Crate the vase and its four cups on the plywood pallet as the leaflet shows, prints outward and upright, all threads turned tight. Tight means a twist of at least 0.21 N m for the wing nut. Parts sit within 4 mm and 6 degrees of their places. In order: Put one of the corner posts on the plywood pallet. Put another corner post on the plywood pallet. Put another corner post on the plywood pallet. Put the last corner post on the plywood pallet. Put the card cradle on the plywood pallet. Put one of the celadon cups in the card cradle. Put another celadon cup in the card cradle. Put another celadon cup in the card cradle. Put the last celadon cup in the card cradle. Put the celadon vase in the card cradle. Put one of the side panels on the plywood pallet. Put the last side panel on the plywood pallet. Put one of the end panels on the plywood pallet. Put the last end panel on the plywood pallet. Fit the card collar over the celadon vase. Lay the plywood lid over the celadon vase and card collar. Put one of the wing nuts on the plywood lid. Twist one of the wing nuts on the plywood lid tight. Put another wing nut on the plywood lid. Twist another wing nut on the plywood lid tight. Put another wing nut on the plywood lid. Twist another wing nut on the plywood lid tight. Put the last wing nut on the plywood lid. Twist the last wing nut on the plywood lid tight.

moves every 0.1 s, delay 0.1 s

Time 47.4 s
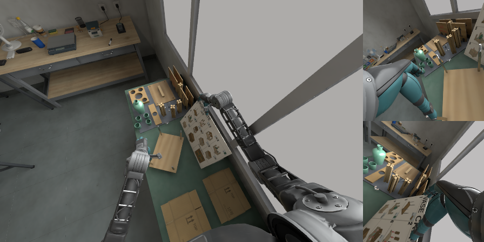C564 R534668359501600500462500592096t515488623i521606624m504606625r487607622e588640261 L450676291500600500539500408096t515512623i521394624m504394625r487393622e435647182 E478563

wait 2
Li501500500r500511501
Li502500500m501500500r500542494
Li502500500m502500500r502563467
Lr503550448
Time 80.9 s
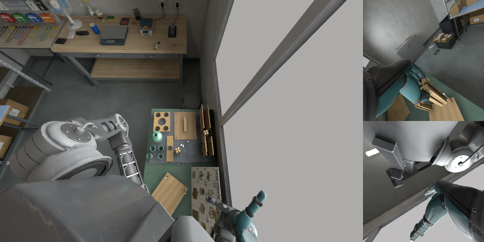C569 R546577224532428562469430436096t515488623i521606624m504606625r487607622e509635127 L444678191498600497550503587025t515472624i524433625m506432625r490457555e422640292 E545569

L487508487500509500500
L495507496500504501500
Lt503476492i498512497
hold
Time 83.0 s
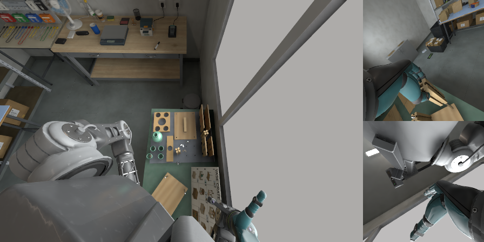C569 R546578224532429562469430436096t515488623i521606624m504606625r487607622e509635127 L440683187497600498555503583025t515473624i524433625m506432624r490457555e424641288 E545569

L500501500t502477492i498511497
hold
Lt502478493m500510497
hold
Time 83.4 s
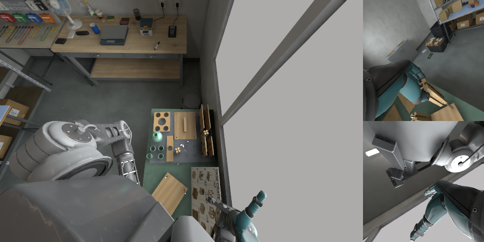C569 R546578224532429562469430436096t515488623i521606624m504606625r487607622e509635127 L440684187497600498555503583025t515473624i523433625m505432625r490457555e424641288 E545569

hold
hold
L500511500
L500524500t502479494i499511497m500510496
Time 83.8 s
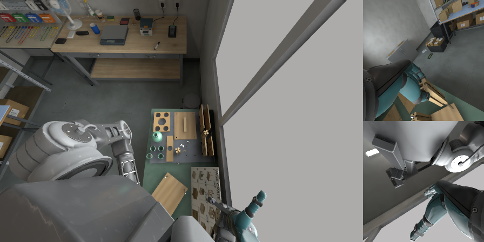C569 R546578224532429562469430436096t515488623i521606624m504606625r487607622e509635127 L440684187497600498555503583025t515473624i523433625m506432625r490457555e424641288 E545569

L500538501t502480494
L500546500i499510497
L500551500
L500552500
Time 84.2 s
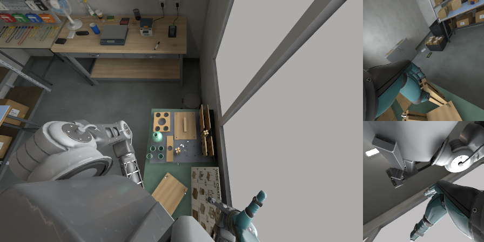C569 R546578224532429562469430436096t515488623i521606624m504606625r487607622e509635127 L440703187497600498555503583026t515473624i523433625m506432625r490457555e424642287 E545569

L500551501t502478493i499511497
L501548500
L501538500t502477492m500511496
L500527500
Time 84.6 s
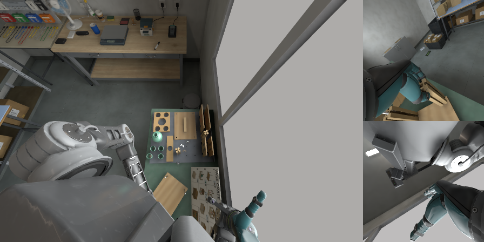C569 R546578224532429562469430436096t515488623i521606624m504606625r487607622e509635127 L440723187497600498555503583025t515473624i524433625m506432625r490457555e426644283 E545569

L500516500
L500510500
hold
hold
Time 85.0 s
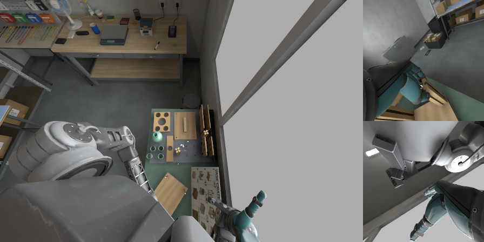C569 R546578224532429562469430436096t515488623i521606624m504606625r487607622e509635127 L440727187497600498555503583025t515473624i524433625m507432625r490457555e427644282 E545569

L501501500t502476492i499512496
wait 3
Lt502475491m499512495
Li498513496
hold
Lt502474491m499513495
Lt501480494i498510498m499510497
Lt500493498i500503499m500503499
Lt500501500i500499500m500499500
Lt500503500i500497500m500497500
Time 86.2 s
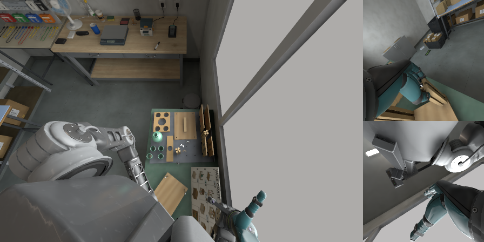C569 R546578224532429562469430436096t515488623i521606624m504606625r487607622e509635127 L440727187497600498556503583027t516474624i524432625m506431625r490457555e427644282 E545569

Lt500505500i500495500m500495500
Lt500507500i500494500m500494500r500502505
Li500496500m500496500r500503506
Lt500503500m500499500r500502508
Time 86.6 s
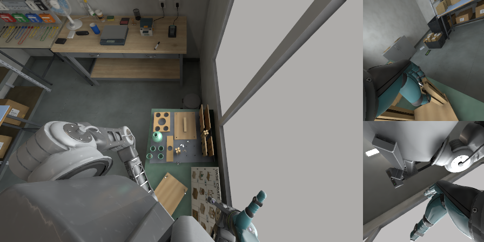C569 R546577224532429562469430436096t515488623i521606624m504606625r487607622e509635127 L440727187497600498555503583041t516481624i524426625m506425625r490459560e427644282 E545569

L500499500t499495500i500504500m500505500r500500506
L500491500m500510500r500500504
L500481501t500506500i500494500m500494500
L503468506500499500500
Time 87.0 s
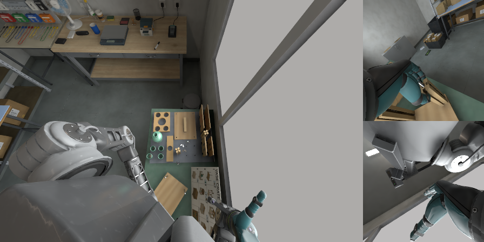C569 R546577224532429562469430436096t515488623i521606624m504606625r487607622e509635127 L441724187497600498555503583035t515478624i524427625m506430625r490460566e426644283 E545569

L508461515500496500500m500490500
L517467531500491499500m500497500
L526481546501487499500
L531492555501485500500
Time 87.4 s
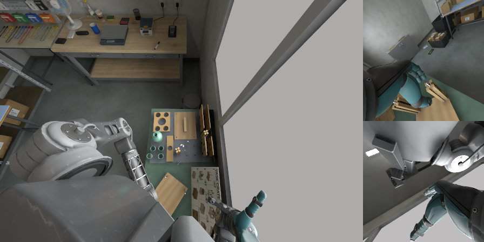C569 R546578224532429562469430436096t515488623i521606624m504606625r487607622e509634127 L447711199498600498546502589051t515486624i524420625m506420625r490460566e422638295 E545569

L533496556500484500500
L532499556500484500500
L532500555501484500500
L532502555501484499500
